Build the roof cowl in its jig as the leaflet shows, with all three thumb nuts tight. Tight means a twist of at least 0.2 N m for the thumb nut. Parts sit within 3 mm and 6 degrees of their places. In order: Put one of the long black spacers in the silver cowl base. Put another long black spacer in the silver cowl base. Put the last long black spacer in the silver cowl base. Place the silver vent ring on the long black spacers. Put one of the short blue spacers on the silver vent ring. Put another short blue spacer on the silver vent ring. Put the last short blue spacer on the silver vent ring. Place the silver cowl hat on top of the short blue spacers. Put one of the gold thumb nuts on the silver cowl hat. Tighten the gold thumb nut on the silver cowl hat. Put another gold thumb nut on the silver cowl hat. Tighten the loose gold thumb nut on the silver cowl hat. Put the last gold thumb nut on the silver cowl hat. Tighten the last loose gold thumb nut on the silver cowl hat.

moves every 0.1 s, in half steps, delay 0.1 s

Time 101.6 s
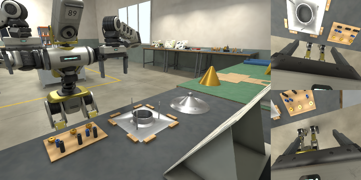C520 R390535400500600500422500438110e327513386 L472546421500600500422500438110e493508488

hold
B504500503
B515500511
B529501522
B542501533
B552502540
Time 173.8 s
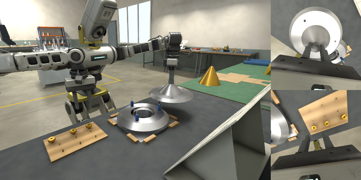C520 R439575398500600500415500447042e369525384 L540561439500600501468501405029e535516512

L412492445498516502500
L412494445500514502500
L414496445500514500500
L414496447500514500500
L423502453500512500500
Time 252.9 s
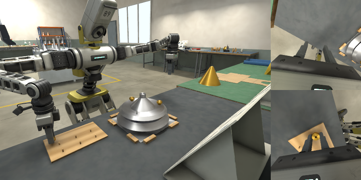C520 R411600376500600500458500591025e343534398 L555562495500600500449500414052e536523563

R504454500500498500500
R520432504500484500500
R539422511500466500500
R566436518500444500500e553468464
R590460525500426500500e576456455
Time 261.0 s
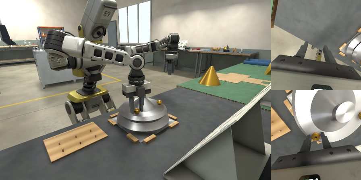C520 R497581397500600500584500554033e427509394 L555562495500600500449500414052e536523563

R500500500500380500500
R500500500500380500500
R500500500500382500500
R500500500500382500500
R500500500500380500500e498506498
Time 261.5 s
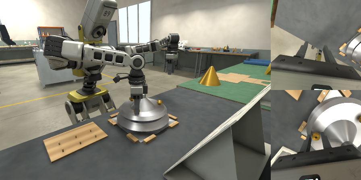C520 R497581397500600500489500599033e426514392 L555562495500600500449500414052e536523563

R500500502500380500500
R502498500500380500500
R500500500500382500500
R500500500500382500500
R500500500500380500500
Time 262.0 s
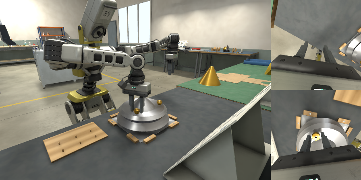C520 R497581397500600500406500533033e425517391 L555562495500600500449500414052e536523563

R500500500500380500500
R500500500500382500500e500506498
R500500500500382502500
R500500500500388502467
R500500500500430500500
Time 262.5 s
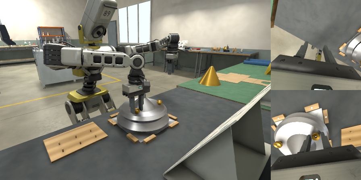C520 R497581397500600500428500430033e425520390 L555562495500600500449500414052e536523563

R500500500500474500500
R500500500500496500500
R500500500500508500500
R500500500500550500500
R500500500500596500500e498490502
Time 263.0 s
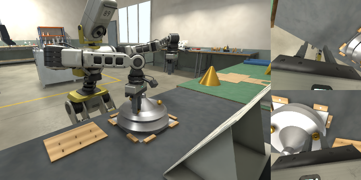C520 R497581397500600500452500412025e425521390 L555562495500600500449500414052e536523563

R500500500500616500500
R500500500500618500500
R500500500500620500500e500486504
R500500500500620500500
R500500500500618500500
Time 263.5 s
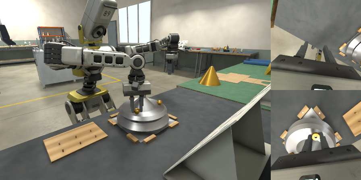C520 R497581398500600500400500494025e425518391 L555562495500600500449500414052e536523563

R500500500500618500500
R500500500500620500500
R500500500500620500500e501480506
R500500500498620500500
R500500500500620500500
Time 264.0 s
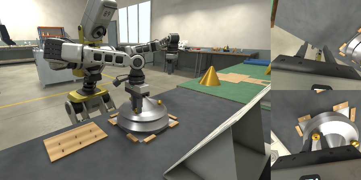C520 R497581398500600500451500587025e426515392 L555562495500600500449500414052e536523563

R500500500500620500500
R500500500498618500500
R500500500500618500500
R500500500500620500500
R500500500500620500500e505478511
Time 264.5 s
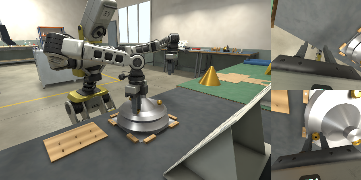C520 R497581398500600500556500583025e426511393 L555562495500600500449500414052e536523563

R500500500500620500500
R500500500500620500500
R500500500500618500500
R500500500500618500500
R500500500500620500500
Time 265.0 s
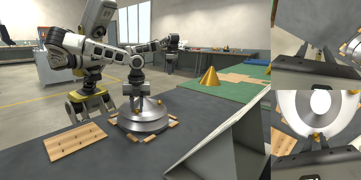C520 R497581398500600500599500485025e427506395 L555562495500600500449500414052e536523563

R500500500500620500500
R500500500500612500500
R500500500500570500500
hold
R500500500500504500500
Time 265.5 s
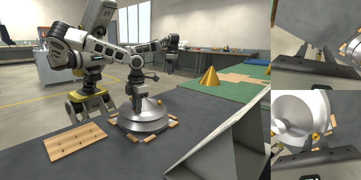C520 R497581398500600500544500410025e428502398 L555562495500600500449500414052e536523563

hold
hold
R500500500500500500515
R500500500500500500508
hold
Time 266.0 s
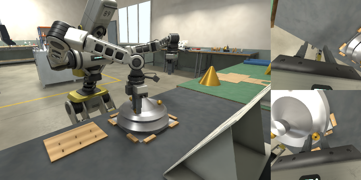C520 R497581398500600500542500409039e429502398 L555562495500600500449500414052e536523563

hold
R500500498500492500500
R500500498500450500500
R500500500500406500500e497512492
R500500502500384500500
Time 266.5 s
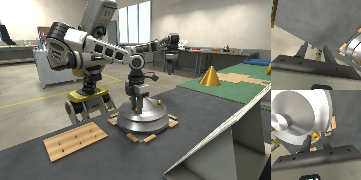C520 R497581397500600500572500430033e428504397 L555562495500600500449500414052e536523563

R500500502500380500500
R500500500500380500500
R500500498500382500500
R500500500500382500500
R500500500500380500500e497512494
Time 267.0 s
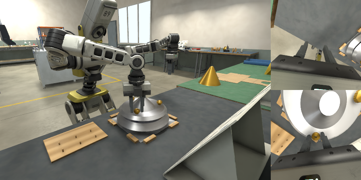C520 R497581397500600500597500523033e427508394 L555562495500600500449500414052e536523563

R500500500500380500500
R500500500500382500500
R500502500500382500500
R500500500500380500500
R500500500500380500500
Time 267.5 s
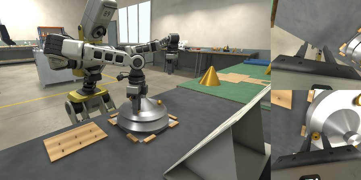C520 R497581397500600500522500598033e426512392 L555562495500600500449500414052e536523563

R500500500500380500500e497510496
R500500500500382500500
R500500500500382500500
R500502500500380500500
R500500500500380500500e500506498
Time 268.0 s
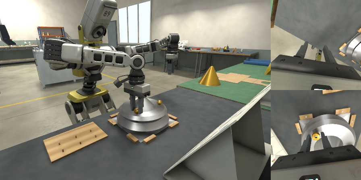C520 R497581397500600500415500553033e425517391 L555562495500600500449500414052e536523563

R500500500500382500500
R500500500500382500500
R500500500500380500500
R500500500500380500500
R500500500500380502500
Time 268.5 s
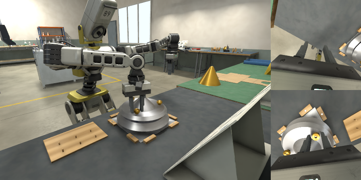C520 R497581397501600500410500457033e425519390 L555562495500600500449500414052e536523563

R500500500500390502467
R500500500500430500500e502500500
R500500500
R500500500500496500500
R500500500500508500500
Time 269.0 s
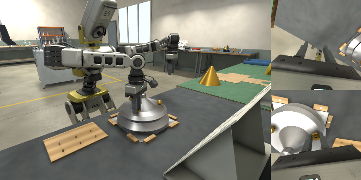C520 R497581397500600500454500411025e425520390 L555562495500600500449500414052e536523563

R500500500500550500500
R500500500500594500500
R500500500500616500500
R500500500500620500500e498490502
R500500500500620500500
